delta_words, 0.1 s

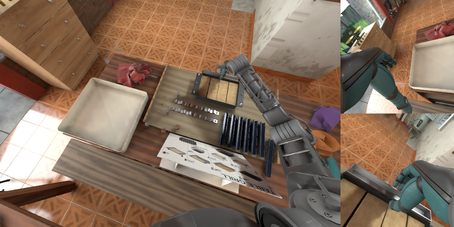R 332 640 528, 1 100 1, 31 -1 95, 34, tips 15 23 124, 24 71 125, 7 72 125, -10 40 66. L -528 335 73, 0 100 0, 26 0 -97, 96, tips 15 12 123, 21 -106 124, 4 -106 125, -13 -107 122. Base. Head -15 68. Camera 1561, 0 93 37, 100 0 0

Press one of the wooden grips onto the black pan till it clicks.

R left 1 up 24 near 1 open 6t500495500i500504500m500504500r500500500 L right 0 B500500500
